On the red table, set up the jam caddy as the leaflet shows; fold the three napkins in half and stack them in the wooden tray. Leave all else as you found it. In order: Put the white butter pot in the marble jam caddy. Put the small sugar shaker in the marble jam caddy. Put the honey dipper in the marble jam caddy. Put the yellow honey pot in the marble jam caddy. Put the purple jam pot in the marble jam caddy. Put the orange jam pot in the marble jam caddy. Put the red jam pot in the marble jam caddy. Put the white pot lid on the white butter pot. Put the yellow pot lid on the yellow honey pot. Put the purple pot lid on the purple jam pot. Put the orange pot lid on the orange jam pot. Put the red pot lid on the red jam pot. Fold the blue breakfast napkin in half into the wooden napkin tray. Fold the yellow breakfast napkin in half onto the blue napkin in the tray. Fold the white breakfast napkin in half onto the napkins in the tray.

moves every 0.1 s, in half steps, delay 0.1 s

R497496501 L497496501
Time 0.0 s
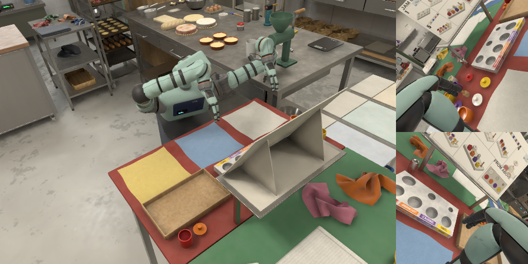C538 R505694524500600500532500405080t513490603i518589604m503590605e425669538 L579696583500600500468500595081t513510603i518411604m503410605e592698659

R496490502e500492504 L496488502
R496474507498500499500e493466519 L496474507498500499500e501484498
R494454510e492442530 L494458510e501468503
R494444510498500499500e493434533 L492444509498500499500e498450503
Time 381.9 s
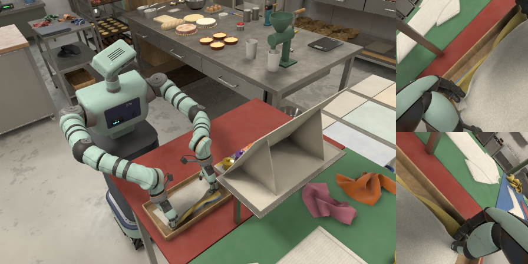C538 R458740416492599511558514419000t513534604i518545605m503546604e380681459 L492737458478594526439466571059t512496604i518425605m503425605e486702537

hold
hold
L495498504
L493498508
L494500510
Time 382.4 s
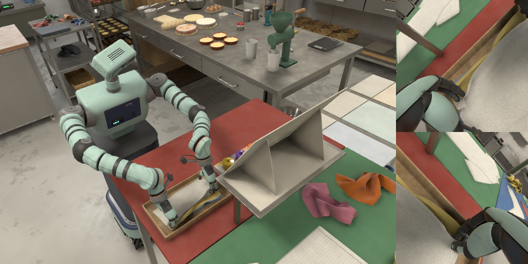C538 R458740416492599511558514419000t513534604i518545605m503546604e380681459 L492737458478594526439466571060t512497604i518425605m503424605e486702538

L493500512
L491500511
L490500510
L490498510
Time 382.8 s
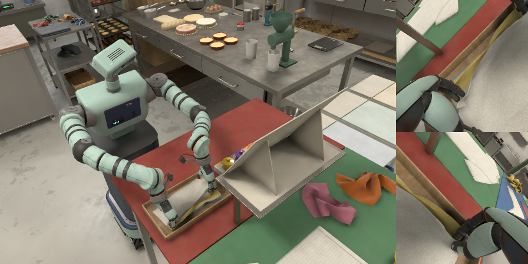C538 R458740416492599511558514419000t513534604i518545605m503546604e380681459 L490738460478594525439466571061t512497604i518425605m503424605e487704539

L490496510
L491498511
L491498511
L490498510
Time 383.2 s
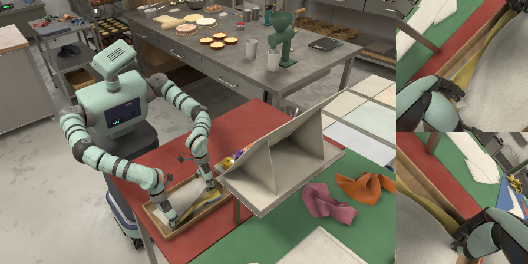C538 R458740416492599511558514419000t513534604i518545605m503546604e380681459 L488738462478594525439466571061t512497604i518425605m503424605e489705541

L491498511
L492496509
L494496506
L495496504
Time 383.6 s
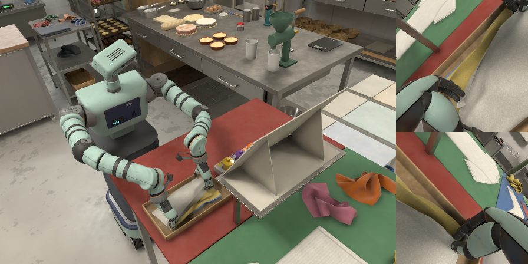C538 R458740416492599511558514419000t513534604i518545605m503546604e380681459 L487738463478594526439466571061t512497604i518424605m503424605e489705542

L495496504
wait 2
Lt501498500i500501500m500502500
L500496500t501496500i500502500m500501500
L502494497500498500500t500498500i500501500
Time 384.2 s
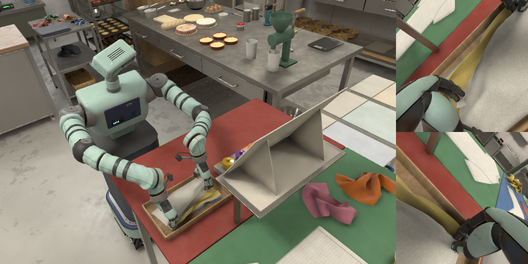C538 R458740416492599511558514419000t513534604i518545605m503546604e380681459 L487738463478594526439466571059t513496604i518425605m503425605e489705542

L501492494t500498500
L502492492499498497500t500491500i500505500m500504500
L504494493t500498500i500503500m500503500
L501494494498498499500t500497500i500505500m500505500
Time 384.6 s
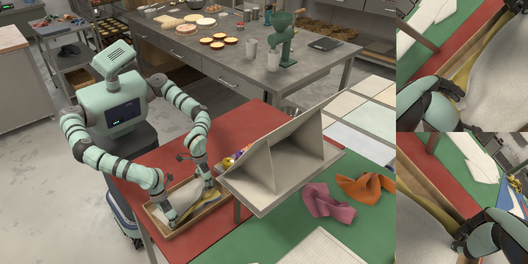C538 R458740416492599511558514419000t513534604i518545605m503546604e380681459 L488737461478594525437467570051t513491604i518428605m503427605e488704540

L500494493498496499500t500497500i500502500m500501500
L500496493t500489499i500506500m500503500
L500496493498498499500t500499500i500501500m500501500
L500496493t500492499i500507499m500505499
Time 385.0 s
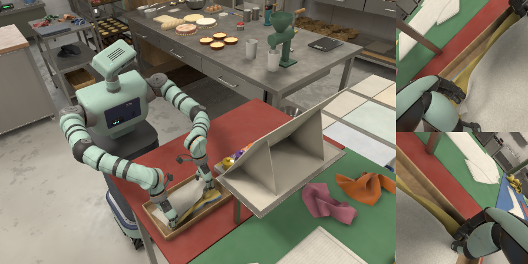C538 R458740416492599511558514419000t513534604i518545605m503546604e380681459 L488737459478594524436467569041t513485604i518433605m503430605e486703538

L500498493498498499500t500503500i500502500m500503500
L500498493497498498500t500497500i500503500m500501500
L498498492t500501500i500501500m500502500
L498498492499498497500t500499500m500501500
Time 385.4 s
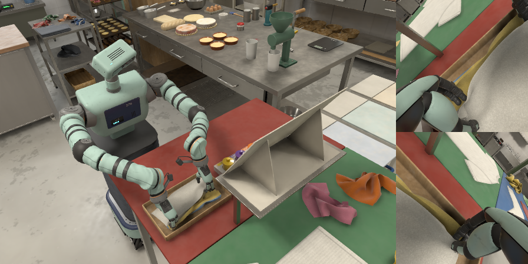C538 R458740416492599511558514419000t513534604i518545605m503546604e380681459 L489737456478595522435469569037t513484604i518436605m503433605e485702537

L498498492499496497500t500493499i500505499m500503500
L497500494t500498500i500503500m500504500
L496502495497498498500m500505500
L496502495497496498500t500501500i500499500m501500500
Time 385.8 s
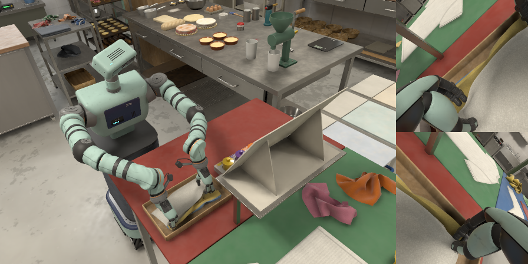C538 R458740416492599511558514419000t513534604i518545605m503546604e380681459 L488738454479595522433470568030t513480604i518440605m503437605e483702535

L496502495t500494500i500504500m500501500
L495502497498500499500t500500501i500501500
L495502501t501493499i500505500m500504500
L496502502t500503500i500499500m500502500
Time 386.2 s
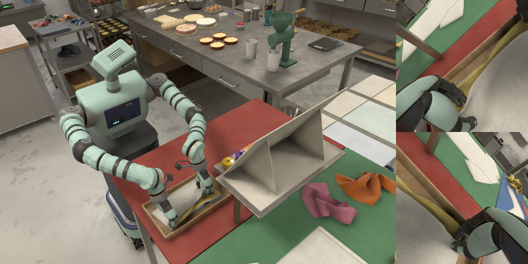C538 R458740416492599511558514419000t513534604i518545605m503546604e380681459 L488739452480596520432472568026t513478604i518442605m503438605e482702534

L498502503
hold
L498498503
hold
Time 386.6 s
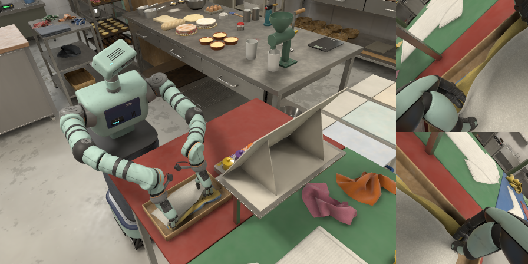C538 R458740416492599511558514419000t513534604i518545605m503546604e380681459 L488740452480596520432472568028t513481604i518441605m503440605e482703534

hold
Lt500498500i500502500m500502500
L498496503501498498500i500501500m500501500
Lt500493499i500503500m500502500
L498498503500500500500t500497500i500503500m500503500
Li500501500m500501500
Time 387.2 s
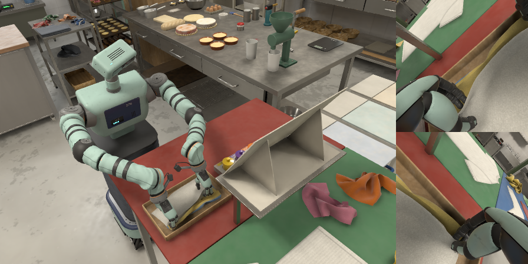C538 R458740416492599511558514419000t513534604i518545605m503546604e380681459 L488740452480596520431472567021t513476604i518443605m503442605e481703534

Lt500501501i500501500m500501500
Lt500502500i500499500
Lt500497500i500503500m500502500
Lt500499500i500501500
Li500500501m500500501
Lt500495499i500502500m500502500
Lt499500500i500501500m500501500
Lt500496499i500504499m500502499
Lt500501501i500502500m500502500
Lt501500500i500501500m500501500
Lt501496499i500503499m500502499
Lt500501500i501500500m500500501
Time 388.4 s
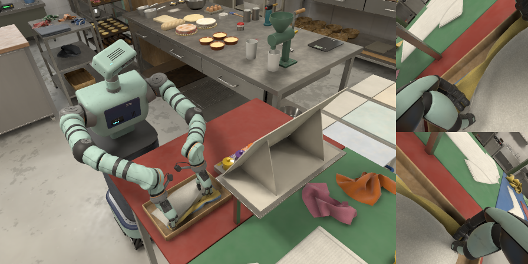C538 R458740416492599511558514419000t513534604i518545605m503546604e380681459 L488741452480596520431472567012t513472604i518449605m503447605e481703534

Lt500497500i500502500m500501500
Lt500495498i500504499m500502499
Lt500494499
Lt500495499m500502499
hold
L499496502
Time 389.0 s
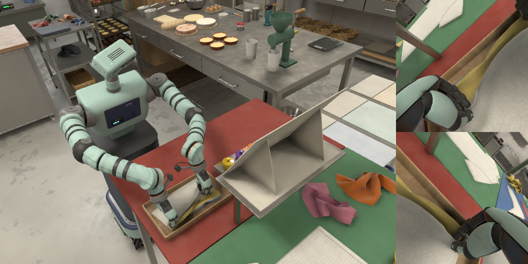C538 R458740416492599511558514419000t513534604i518545605m503546604e380681459 L488741452480596520431472567003t513466603i518453604m504449604e481703534

Li500501500m500501500
Lt500499499
L500496504i500502500m500501500
Lt500499500
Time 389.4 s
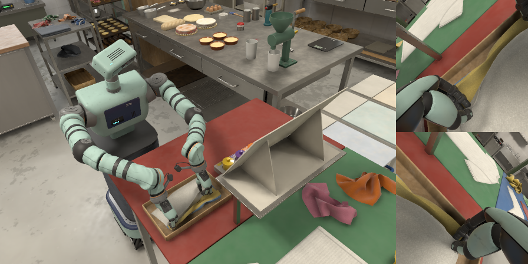C538 R458740416492599511558514419000t513534604i518545605m503546604e380681459 L488741452480596520431472567002t513465602i518453604m504450604e481702534

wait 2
Lt500498499m500501500
hold
Li499502499
Lm500501500
L499496502t500498500
L503496499
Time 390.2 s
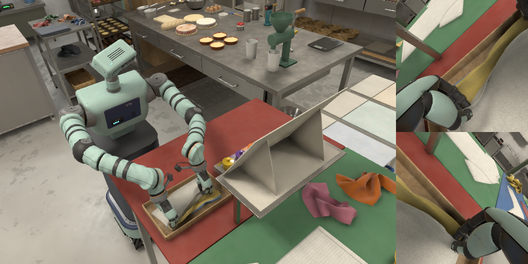C538 R458740416492599511558514419000t513534604i518545605m503546604e380681459 L488740452480596520431472567000t513466602i517454604m504452604e481702534

L504496498498502499500
L505494499497504498500
L506494497497504498500
L506494497497502498500
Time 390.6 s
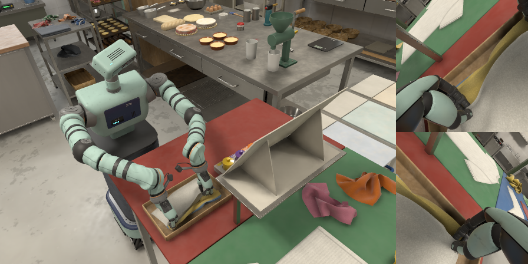C538 R458740416492599511558514419000t513534604i518545605m503546604e380681459 L490740451481596519433473569000t513466603i517453604m504452604e481702533

L506494497497502498500m500501500
L506494497496504495500t501497499
L505494496
L506496497497502498500
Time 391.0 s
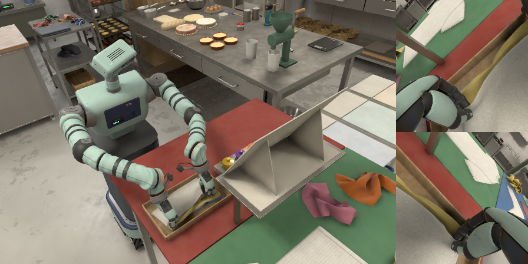C538 R458740416492599511558514419000t513534604i518545605m503546604e380681459 L491740449484597517434476571000t513466603i517454604m504452604e480701533

L506496497497504498500
L506496497
L505496496497502498500
L502496497
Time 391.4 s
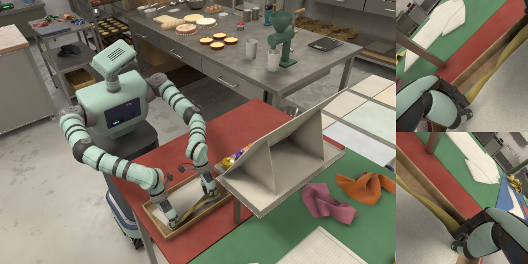C538 R458740416492599511558514419000t513534604i518545605m503546604e380681459 L493740447485598516435478573000t513466603i517453604m504452604e479700532

L504496498498502496500
L506496497498504496500
L505496496
L504496498498502499500
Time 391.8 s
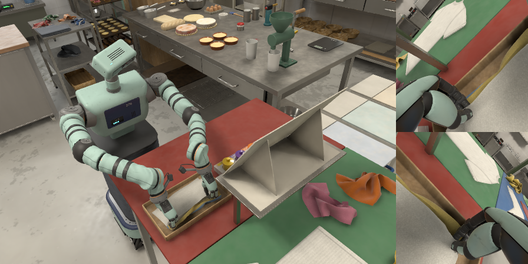C538 R458740416492599511558514419000t513534604i518545605m503546604e380681459 L495740445487598515436481574000t513466603i517453604m504452604e478699531

L503496499497502498500
L502498501
L502498501498502499500
hold
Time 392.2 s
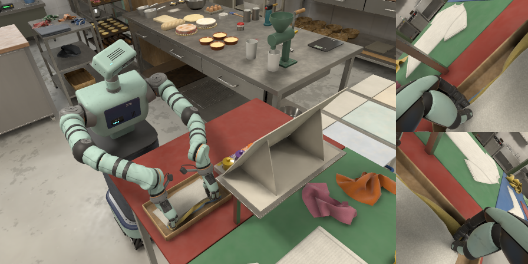C538 R458740416492599511558514419000t513534604i518545605m503546604e380681459 L496740444488598513437482575000t513466603i517453604m504452604e477699530

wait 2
L499496506
hold
L498496508
hold
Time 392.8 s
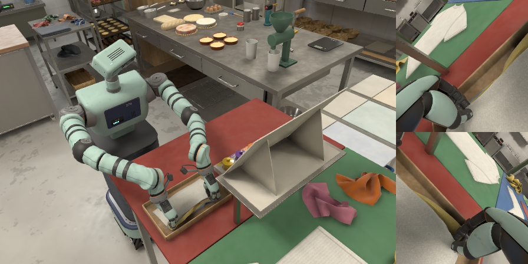C538 R458740416492599511558514419000t513534604i518545605m503546604e380681459 L496740444489598513437483576000t513466603i517453604m504452604e478699531

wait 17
Rt501506498i499496498m501499500 Lt500499500i500501500
Rt500500499i499501499m500502500 Lt500503501i501499501m500498501
Rt500495500i500505500m500504500 Lt500506501i501497501m500497501
Rt500493501i500505501m500504501 Li500496501
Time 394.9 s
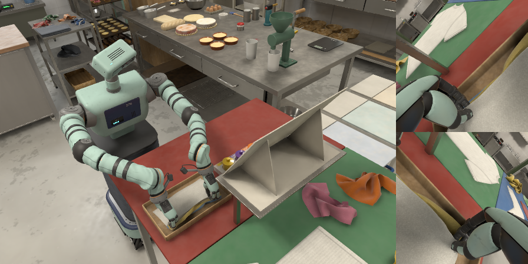C538 R458740416492599511558514419000t513534603i518546605m503548605e380681459 L496740444489598513437483576002t513467603i518453605m504451605e478699531

Ri500505501m500503501
Rt500496501 Lt500503501i500497500m500498500
Rt500497500i500503500m500502500 Lt500504501i500497500m500497500
R495496504t500499500i500501500m500501500 Lt500503500i500498500m500498500
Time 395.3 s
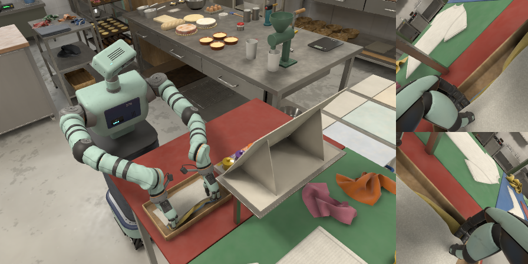C538 R458740416492599511558514419011t513527604i518551605m503551605e380681459 L496740444489598513437483576011t513472604i518449605m504449605e478699531

Rt500496500i500504500m500504500 L496496507t500504500i500496500m500496500
R497494505t500498500i500501500m500502500 L496494507t500501500i500499500m500499500
R497492505t500496500i500504500m500504500 L498492508t500503500i500497500m500497500
R497490505 L499490506
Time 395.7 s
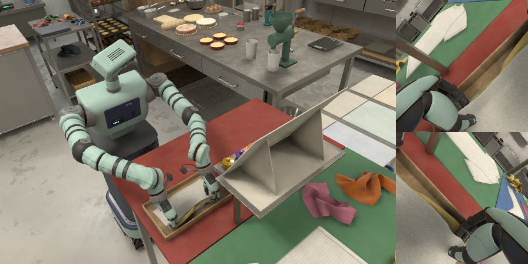C538 R458740417492599511558514419016t512525604i518554605m503554605e379680459 L496739445489598513437483576018t513475605i518446605m503446605e479699531

R497486505 L497486505
R495482504 L494480506
R495476504 L496476507t500501500
R496470507 L495472509
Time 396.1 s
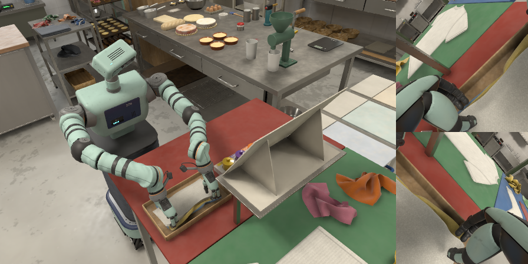C538 R457737417492599511557514419021t512522604i518557605m503557605e378678459 L496736445489599513437483576022t513477604i518444605m503444605e479698532

R494472510 L494472510
R491474511 L493474512
R491478511 L492478514
R491484511 L492484514
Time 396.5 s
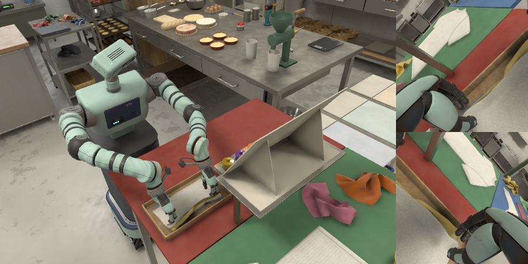C538 R456732418492599511558514419021t512522604i518557605m503557605e376674458 L495731446489599513437483576022t513478604i518444605m503444605e481697533

R493490508 L494490510
R497494505
hold
R498496503
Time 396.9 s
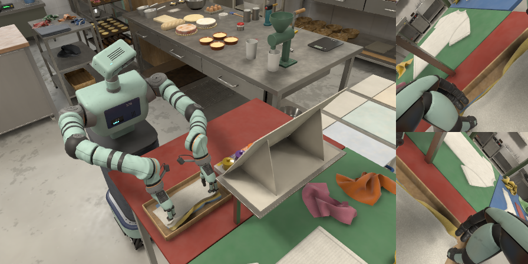C538 R456730420492599511558514419021t512522604i518557605m503557605e375674458 L494730447489598513437483576022t513478604i518444605m503444605e482697533

hold
hold
L498496503
L497496501
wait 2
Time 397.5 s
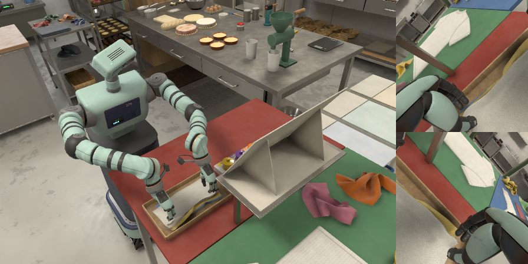C538 R456730420492599511558514419021t512522604i518557605m503557605e375673458 L494730447489598513437483576022t513478604i518444605m503444605e481697533

Ri500499500m500499500
R498498503 L499498506
R496502502498500499500t500502500i500498500m500498500 L500500507498500499500t500499500i500501500m500501500
R496506502t501504499i500498499m500499499 L502502508t500496500i500502500
R494506503498500496500t500501500i500499500m500498500 L503504506497500498500t500499500i500501500
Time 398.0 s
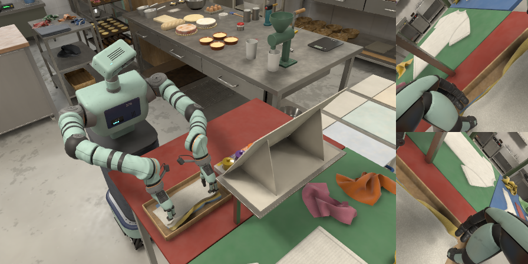C538 R455731419492599511558513419019t512523604i518555605m503555605e375674458 L494730448489599513437483576021t513478604i518444605m503444605e482698534

R494506503t500501500i500499500m500499500 L503504506496500495500t500497500i500501500m500501500
R494508503497500498500t501507498i500495499m500497499 L502504508t500500501
R494508503497500498500t500501500i500498500m500497500 L502504508497500498500t500499500m500501500
R494508503t500502500i500499500m500499500 L502504508497500498500i500501500m500501500
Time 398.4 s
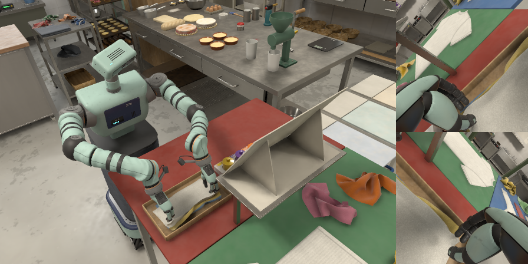C538 R455733420494599508558510419012t513527603i518552605m503553605e372674457 L495732448491599510437486576018t513475605i518445605m503445605e485700536

R495506504498500499500t501509498i500494498m500497499 L502504508497500498500m500501500
R496506502497500498500t500500501i500498500m500498500 L503504506497500498500t500499500m500502500
R495508501498500496500t500501500m500499500 L505504507498500496500t500497500i500501500m500501500
R495508501t500507498i500496499m500497499 L504504509496500495500t500499500m500501500
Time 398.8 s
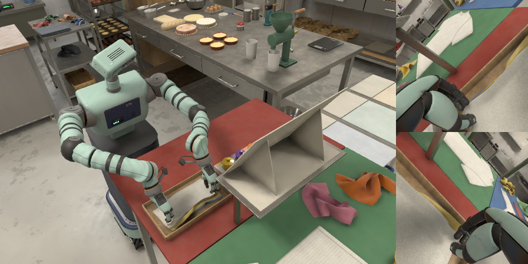C538 R454736420495600507558508419006t513531603i518549604m503550605e371675456 L497734449493599508437490577016t513474605i517446605m504447605e486702538

R495506501498500499500t499498501i500501501m500501501 L502504508t500497499i500502500m500501500
R497508501497500498500t500505499i500497499m500498500 L503504506497500498500t499500500i500501500
R499508502t499495502i500502501m500500501 L501504505497500498500t500497500i500501500
R499508502498500499500t500497501 L501506505497500498500t500501500m500501500
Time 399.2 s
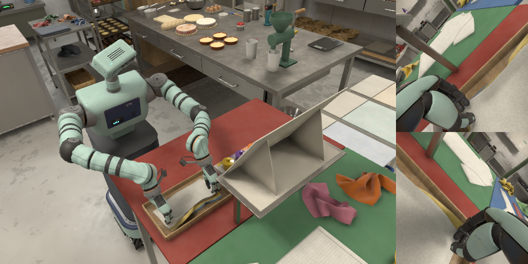C538 R454738419497600505558506419002t513533603i518548604m503549605e370676455 L498735450496600505436494577012t513472604i517448605m504448605e488704540

R501504498 L501506505t500501500
R503502495498500499500 L502506504
R503502495 L501506503498500499500
R503500495498500499500 L499506502
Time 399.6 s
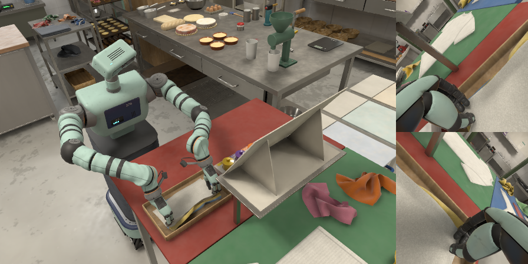C538 R454740418497600504558505419007t513529604i518549605m503549605e371678456 L498738450497600504436495577012t513473604i517448605m504448605e489706541

R504500493 L500506504
R504500493498500499500 L500506504499500497500
R505500496 L499506502
R503500495 L499506502
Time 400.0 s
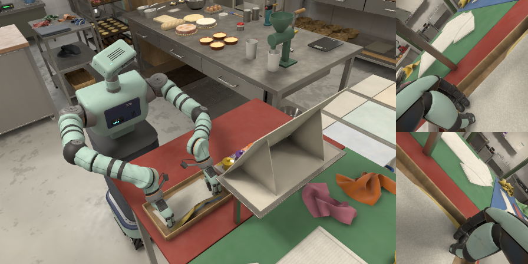C538 R456741416498600504558504419007t513529604i518549605m503549605e373679456 L499740450498600503436497577013t513473604i517448605m504449605e489707541

R502502497498500499500 L499506502
R501500498
R500498500 L498500503
R499498502
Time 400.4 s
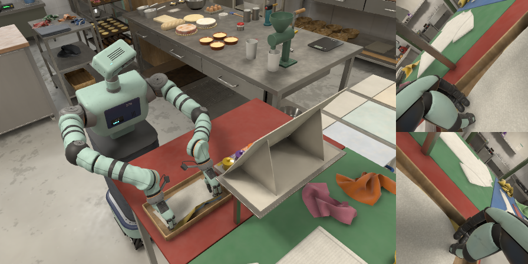C538 R456742415498600503558503419007t513529604i518549605m503549605e374680456 L499741450498600503436496577012t513473604i517448605m504449605e488707542

hold
L499498502
hold
hold
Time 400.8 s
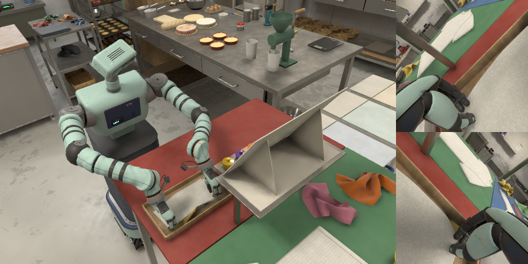C538 R457742415498600503558503419007t513529604i518549605m503549605e374680456 L499742450498600503436496577012t513473604i517448605m504449605e488708541

L498496503
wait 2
R498488503 L498488503
R498476503t500499500i500501500m500501500 L498476503t500501500m500499500
R497466505 L498466503
R496460507t500497500i500503500m500503500 L497460505501500503500t500503500i500497500m500497500
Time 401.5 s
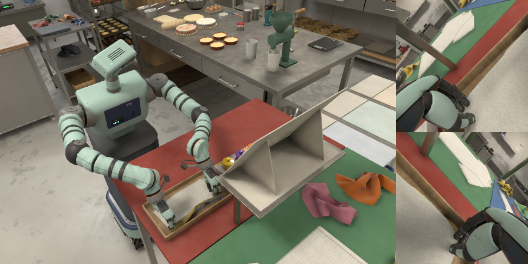C538 R457739415498600503558503419008t513529604i518550605m503550605e373678457 L499739450498600503436497577013t513473604i517448605m504448605e489706541

R492452509503500502500t500496500i500504500m500504500 L494452506502502504500t500504500i500496500m500496500
R491446511505500503500t500497500i500503500m500503500 L491448508502502504500t500503500i500497500m500497500
R485448517504500505500t500494500i500506500m500506500 L486450515504502505500t500506500i500494500m500494500
R479454525504500505500t500497500i500502500m500502500 L483452520505502503500t500503500i500497500m500497500
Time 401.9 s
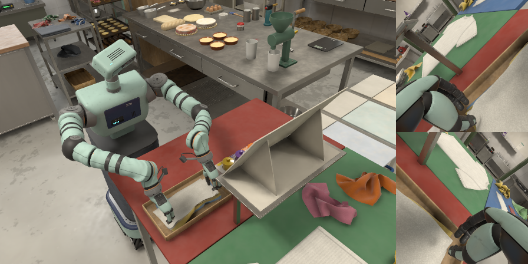C538 R455729417497600505558506419015t513525604i518553605m503553605e371671457 L497729452495600505437494578020t512477604i517445605m504444605e489701541

R471466530505502503500t500493500i500507500m500507500 L476464530503502502500t500507500i500493500m500493500
R464480534t500498500i500502500m500502500 L469478537503502502500t500502500i500498500m500498500e517496519
R460488537502500501500t500493500i500507500m500507500 L467488541t500507500i500494500m500494500
R459492539t500498500i500502500m500502500 L466492543t500502500i500498500m500498500
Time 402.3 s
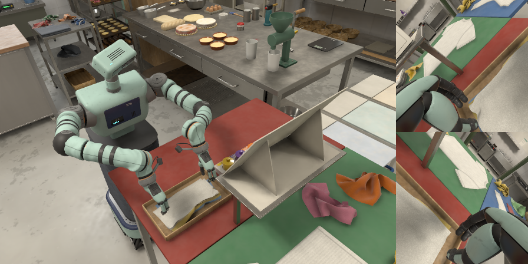C538 R449723423495600507557509419026t512520604i518559605m503559605e363665456 L492723458494600507439491578031t512482604i518439605m503439605e493700545

R459494539t500493500i500507500m500507500 L465494544502502501500t500507500i500493500m500493500
R459494539503500502500t500498500i500502500m500502500 L466494543t501502500i500498500m500498500
R459494539t500493500i500506500m500506500 L466494543502500504500t501507500i500494500m500494500
R459494539t500498500i500501500m500501500 L466494543502500504500t500502500i500498500m500499500
